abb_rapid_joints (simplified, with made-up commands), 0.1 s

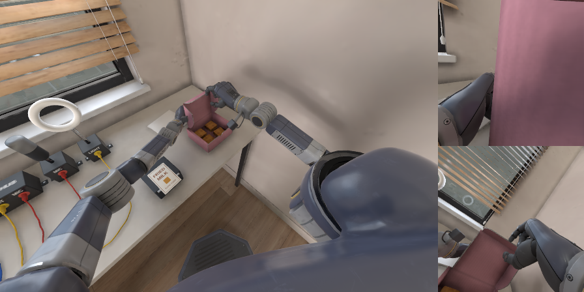R joints 74 54 -84 106 49 -16 7, 590 -200 234, 71 32 -63, 58 25 78, 15, tips 15 27 124, 16 69 125, 6 44 69, -10 41 61, -22 40 55. L joints -10 61 -75 22 44 12 67, 726 -154 63, 29 -78 -55, -91 -5 -42, 55, tips 15 1 125, 15 -94 126, 6 -44 75, -10 -40 66, -21 -39 59. Torso joints 604. Base. Camera 102 -31 606, 55 -23 -80, -39 -92 0
T_ROB_R: MoveAbsJ [73.7,53.9,-84.3,105.6,48.9,-15.7,6.9], v10, fine, tool0;
T_ROB_R: g_MoveTo 14.9;
T_ROB_R: Set_thumb [15.1,26.7,123.8];
T_ROB_R: Set_index [15.7,68.9,124.6];
T_ROB_R: Set_middle [6.2,44.3,69.4];
T_ROB_R: Set_ring [-9.9,41.3,60.5];
T_ROB_R: Set_little [-21.6,40.1,55.2];
T_ROB_L: MoveAbsJ [-10.4,60.6,-74.7,21.9,44.4,11.9,66.7], v10, fine, tool0;
T_ROB_L: g_MoveTo 54.8;
T_ROB_L: Set_thumb [14.7,0.9,124.5];
T_ROB_L: Set_index [14.9,-94.0,125.8];
T_ROB_L: Set_middle [6.5,-43.8,74.7];
T_ROB_L: Set_ring [-9.5,-40.1,65.8];
T_ROB_L: Set_little [-21.1,-38.9,59.3];
Set_torso [603.9];
Set_base [0.0,0.0,0.0];

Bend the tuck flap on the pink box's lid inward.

T_ROB_R: MoveAbsJ [66.2,61.4,-75.5,105.4,50.5,-31.0,13.4], v400, fine, tool0;
T_ROB_R: g_MoveTo 22.1;
T_ROB_R: Set_thumb [15.3,21.4,124.7];
T_ROB_R: Set_index [14.9,73.6,124.4];
T_ROB_R: Set_middle [6.2,44.8,71.7];
T_ROB_R: Set_ring [-9.9,39.2,64.4];
T_ROB_R: Set_little [-21.1,38.2,57.5];
T_ROB_L: MoveAbsJ [-10.5,60.6,-74.8,21.8,44.4,12.0,66.8], v10, fine, tool0;
T_ROB_L: g_MoveTo 54.2;
T_ROB_L: Set_thumb [14.7,0.8,124.5];
T_ROB_L: Set_middle [6.5,-43.8,73.9];
T_ROB_L: Set_little [-21.3,-39.3,59.0];
